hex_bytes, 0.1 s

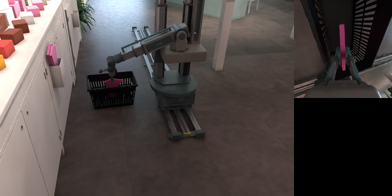R -307 1102 2002, -7 94 34, -19 -34 92, 11. Base. Camera 1383, 0 54 84, 100 0 0

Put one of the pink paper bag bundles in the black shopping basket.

8007D4879800800800E8A800800800
